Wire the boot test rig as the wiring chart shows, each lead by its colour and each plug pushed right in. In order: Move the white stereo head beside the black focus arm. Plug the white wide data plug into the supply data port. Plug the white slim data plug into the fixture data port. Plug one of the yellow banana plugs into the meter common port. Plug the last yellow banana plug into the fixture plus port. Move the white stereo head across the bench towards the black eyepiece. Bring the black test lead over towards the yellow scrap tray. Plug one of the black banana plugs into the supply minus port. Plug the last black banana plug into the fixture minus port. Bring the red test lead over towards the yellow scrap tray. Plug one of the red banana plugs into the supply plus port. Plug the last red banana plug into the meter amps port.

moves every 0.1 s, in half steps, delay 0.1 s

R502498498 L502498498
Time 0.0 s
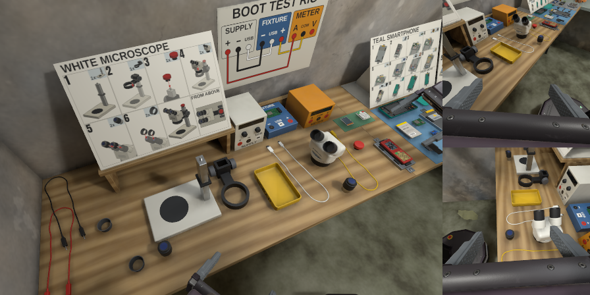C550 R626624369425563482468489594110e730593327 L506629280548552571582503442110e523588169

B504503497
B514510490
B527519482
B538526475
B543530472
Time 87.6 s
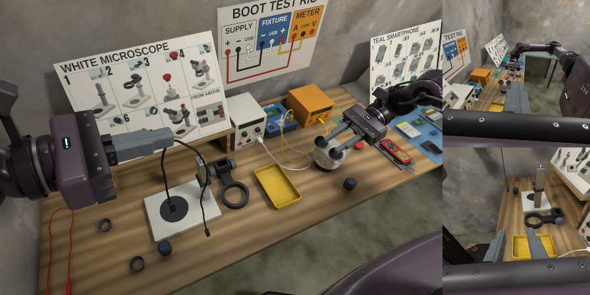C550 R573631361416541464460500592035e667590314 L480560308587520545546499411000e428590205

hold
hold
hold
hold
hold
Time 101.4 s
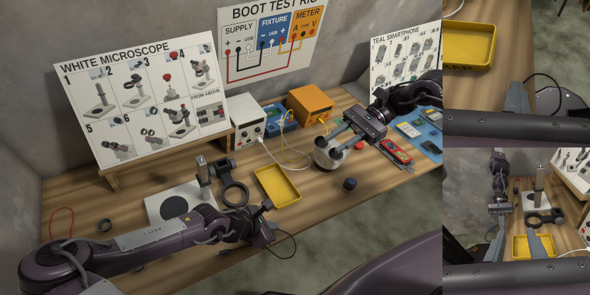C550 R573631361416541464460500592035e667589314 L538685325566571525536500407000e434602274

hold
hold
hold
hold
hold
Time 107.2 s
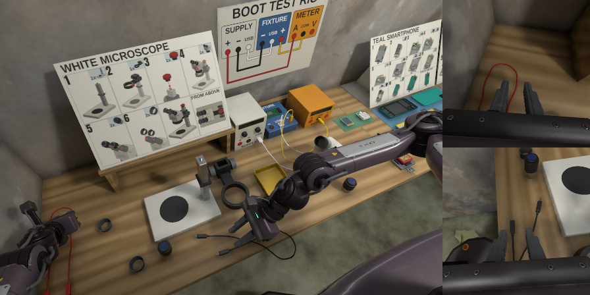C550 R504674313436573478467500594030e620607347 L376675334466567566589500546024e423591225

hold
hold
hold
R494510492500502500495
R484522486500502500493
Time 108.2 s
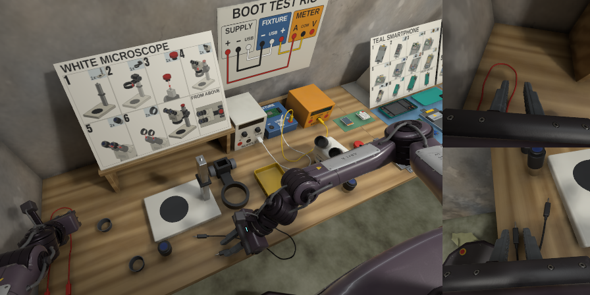C550 R497684308436574480470500595023e612614347 L376675334466567566589500546024e423591225

R498520498500500500500
R500510498
hold
hold
R502498498500500500478
hold
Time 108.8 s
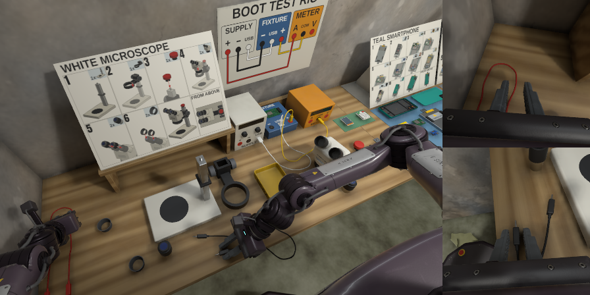C550 R496688308436574480470500595023e610616346 L377675334466567566589500546024e423591225

hold
R502500500
hold
hold
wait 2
R502484498
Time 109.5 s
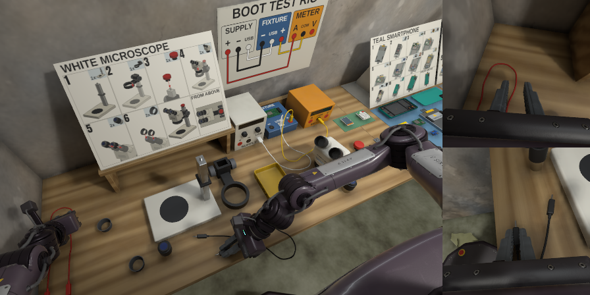C550 R496688308436574480470500595010e610616346 L377675334466567566589500546024e423591225

R502468500
R506448508500504500500
R516434520500510500500
R533432554502526498500
R549436587502544498500
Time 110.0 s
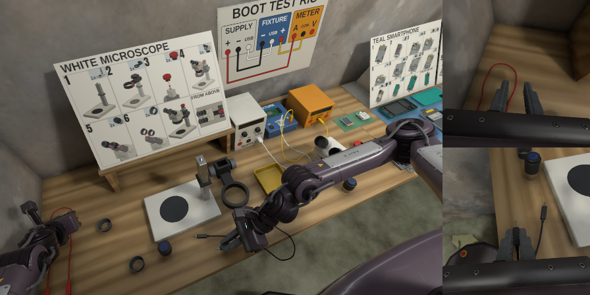C550 R497677310435574482474500597010e613612348 L376675334466567566589500546024e423591225

R559438605502554502500
R565442611502556504500
R562448617502558508500e574464479
R556458617502558508500e556476479
R549480611500554504500e532488486
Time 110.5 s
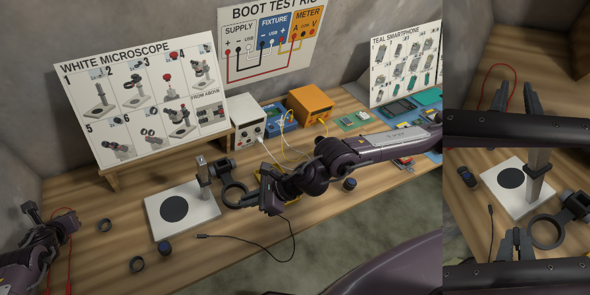C550 R513661338433572516522499597010e634602344 L377675334466567566589500546024e423591225

R541502607496552498500
R533522608496550496500
R527536608496550496500
R527544606496552496500
R527546604498552496500
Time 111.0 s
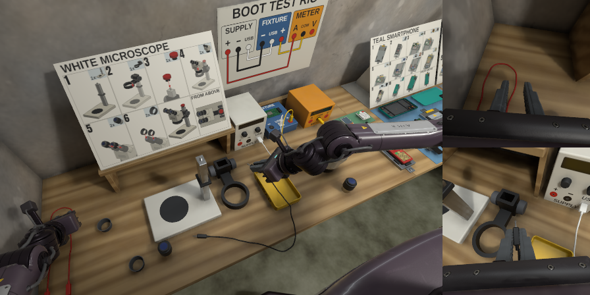C550 R523663369449573544566501575010e635601343 L376675334466567566589500546024e423591225

R525544602502550498500
R521540596504546500500
R511536576504532500500
R501528556502518500500e464508510
R496522538
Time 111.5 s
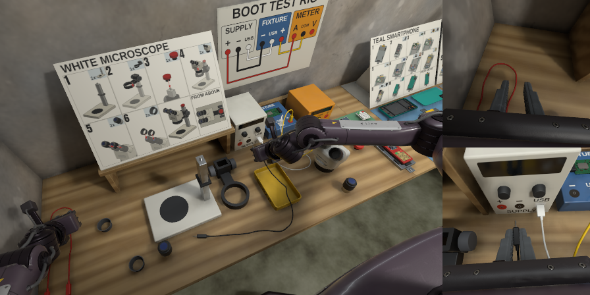C550 R529675396473574562591500541010e624607346 L377675334466567566589500546024e423591225

R494516524
R496510510
R500500502
hold
hold
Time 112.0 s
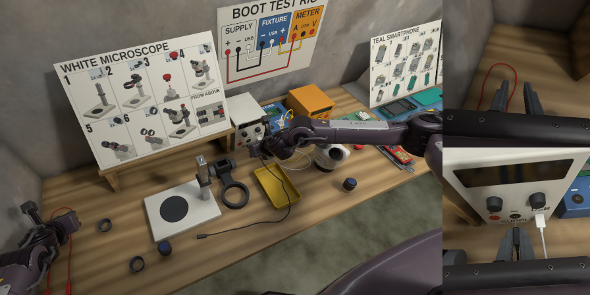C550 R527679402475574562592499538010e620607347 L377675334466567566589500546024e423591225

R502498500
R502500502
R500502504
R498502506500502502500
R498500506
R498498508500500500500
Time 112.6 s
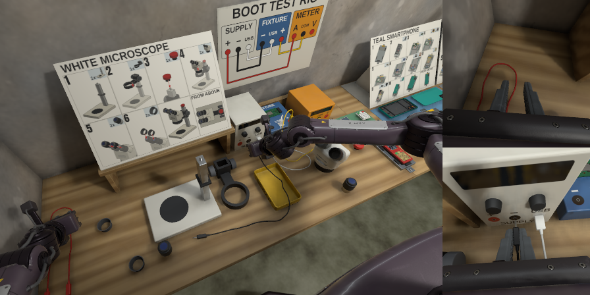C550 R527679403475574563593500538010e620608347 L377675334466567566589500546024e423591225

R498498508
R498498508
R500498508
R498498510
R498498512
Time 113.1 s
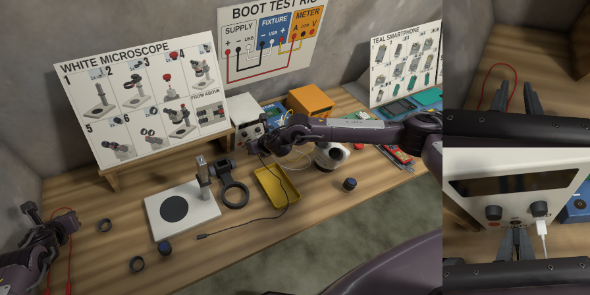C550 R526679405475574562593500538010e618608348 L377675334466567566589500546024e423591225

R498498512
R498498514
R496498516
R496498518
hold
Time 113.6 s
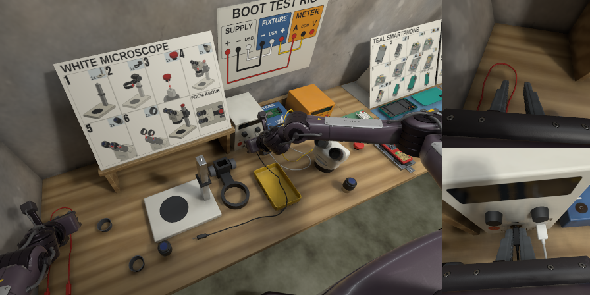C550 R525679407475574562593500538010e616608348 L377675334466567566589500546024e423591225

hold
R502498506
R504498500
R504498498
hold
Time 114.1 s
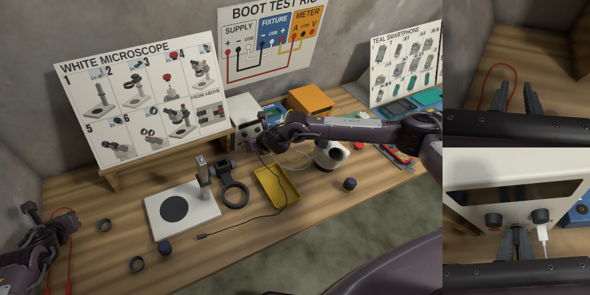C550 R525679407475574562593500538010e617608348 L376675334466567566589500546024e423591225

hold
R502498498502500500515
hold
hold
hold
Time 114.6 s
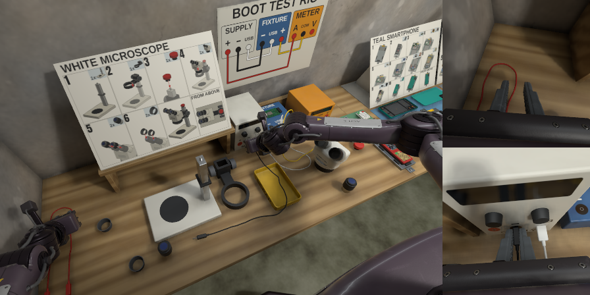C550 R525679407475574563593499538010e617608348 L376675334466567566589500546024e423591225

hold
hold
hold
hold
R506486490
R510470478
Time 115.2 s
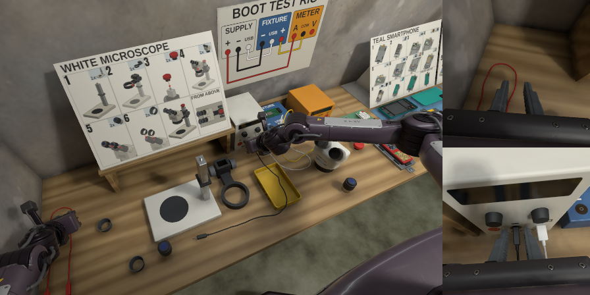C550 R525679407475574563593499538025e617608348 L376675334466567566589500546024e423591225

R512454464
R509450448498494500505
R487466426492474494500
R463490404488454490503
R449504393488442490500
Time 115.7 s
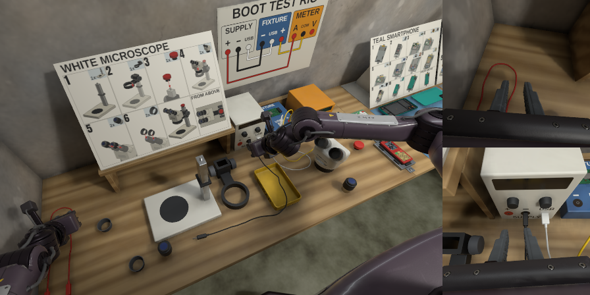C550 R524669392469576557587498550025e622605347 L377675334466567566589500546024e423591225

R445508391490438492500
R445508391492438496500
R445508389492436498500e484496506
R445510387494436502500
R445508389496438506500
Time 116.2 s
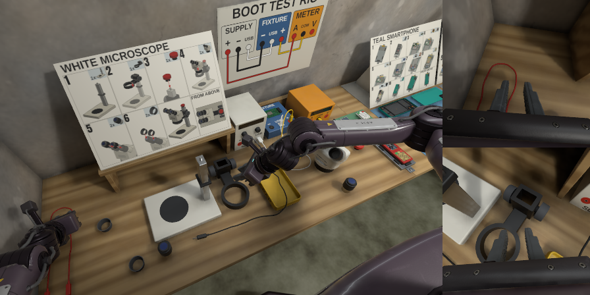C550 R508672363448582525544500590028e620604348 L377675334466567566589500546024e423591225

R447508389498438508500
R447504391500438512504
R449504391500440516500
R453504399500446516500
R465504424502460514500
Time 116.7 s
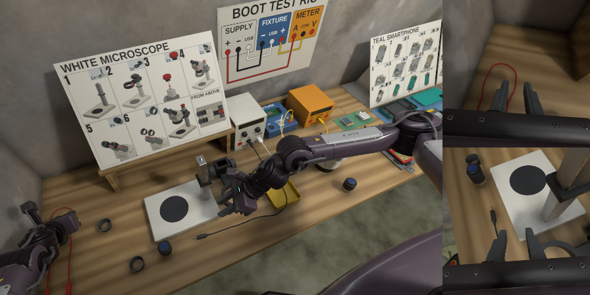C550 R493674333436576491488502599032e613607349 L376675334466567566589500546024e423591225

R479502452502474512500
R492500476500486506500
hold
hold
R502498500500500500503
R500500498500502500493
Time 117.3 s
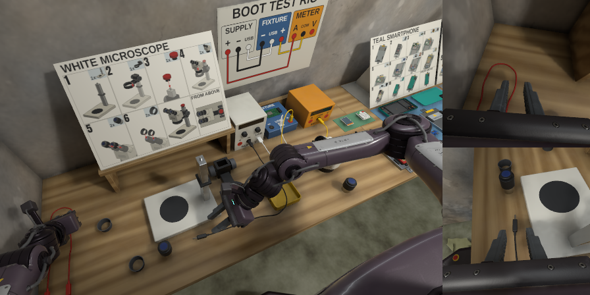C550 R489674324434572480471500596032e608610349 L377675334466567566589500546024e423591225

R492508494
R484520490500504500488
R472532488500506500500
R466538484500508502500
R474536486500506502500
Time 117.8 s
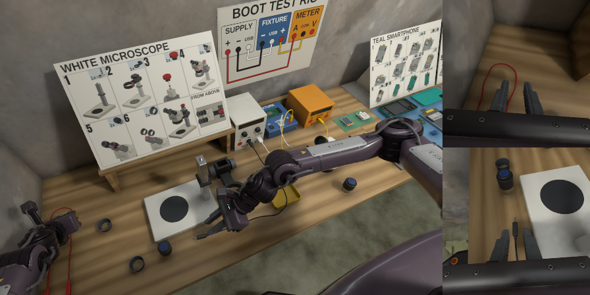C550 R484679322433572481473500596022e604613348 L377675334466567566589500546024e423591225

R484530492500504500500
R492524496
R498520498
R500510498
R502502498
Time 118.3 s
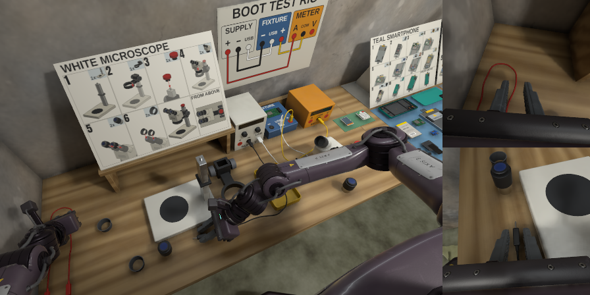C550 R479687320432572484476500597022e599618346 L377675334466567566589500546024e423591225

hold
R504498500500500500478
R502498500
hold
hold
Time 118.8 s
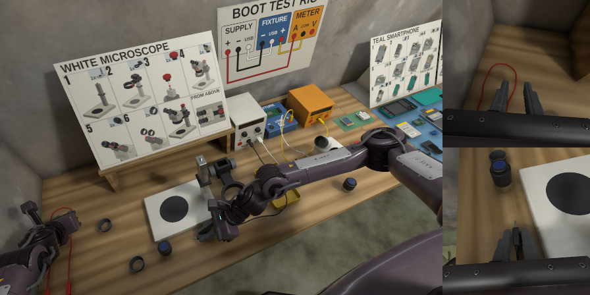C550 R479688320432572484476500597011e598618346 L377675334466567566589500546024e423591225

hold
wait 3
R502484498
R504464498
R506442502
R510426504496506500500
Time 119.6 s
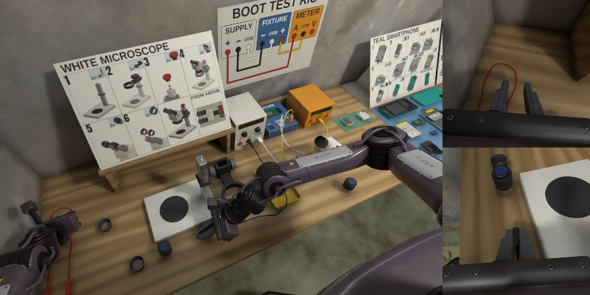C550 R479684320432572484476500597010e599617347 L376675334466567566589500546024e423591225

R528426516482530494500
R548432533466558486500
R563440547454580483500e552482505
R573448559448592485500e556484501
R573462569446596489500e556488497
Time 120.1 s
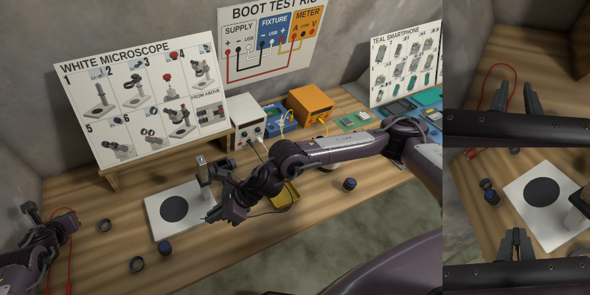C550 R489666327434575493516523596010e608610348 L377675334466567566589500546024e423591225

R569476575448598493500e550496493
R565486581450600499500
R563494585452600503500
R561498589454600507500
R563500591454600511500
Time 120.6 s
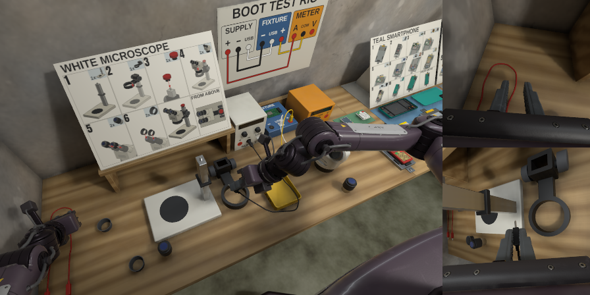C550 R507659348440579515579555526010e623610346 L377675334466567566589500546024e423591225

R563500591456600517500
R563498593460602521500
R563498591462600527500
R563500591466600532500e528502486
R561500591468600536500
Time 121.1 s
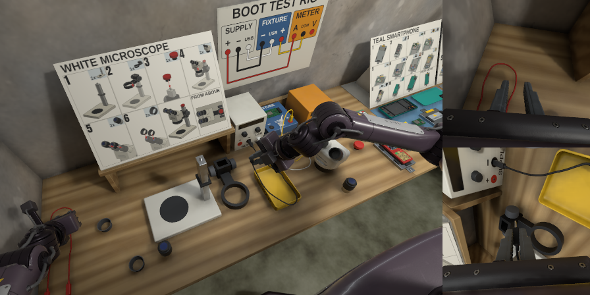C550 R524659373450579536546559434010e633612341 L377675334466567566589500546024e423591225

R559498591469598540500
R555502593473592542500
R551504597477586542500
R549506601481580542500
R545506603483576544500
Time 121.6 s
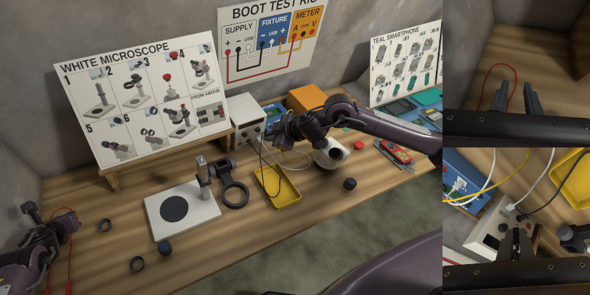C550 R539660399463575554455536419010e637615338 L377675334466567566589500546024e423591225

R539508599487570544500
R533512586489562542500e482516502
R523522558494542528500
R514530530498522514500
R506532508
